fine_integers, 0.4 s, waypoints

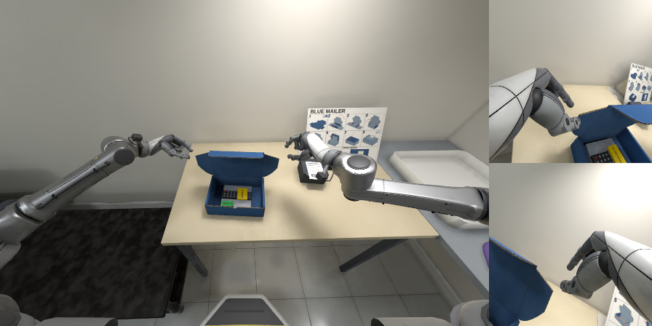R 600 -168 265, 50 46 -74, 75 20 63, 12, tips 15 31 134, 17 70 136, 7 47 80, -11 44 71. L 642 233 218, -4 -82 -58, -100 5 0, 11, tips 15 -31 134, 16 -70 135, 7 -47 81, -11 -43 71. Base. Head 0 45. Camera 136 0 666, 71 0 -71, 0 -100 0
59987,-16824,26511,15632,23013,10511,1182,1527,3062,13428,1681,7041,13574,680,4688,8001,-1081,4352,7145,64208,23325,21772,15971,-16819,8254,1144,1533,-3084,13399,1639,-7008,13519,718,-4689,8072,-1103,-4309,7147,0,0,0,-3,7848

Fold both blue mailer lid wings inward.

63219,-17937,25025,19776,22903,11053,1177,1571,3098,13460,1672,7014,13572,665,4706,7972,-1057,4352,7075,64199,23313,21812,15962,-16816,8263,1114,1503,-3100,13396,1573,-7042,13550,700,-4695,8044,-1102,-4309,7158,-2,-8,-1,-4,7845
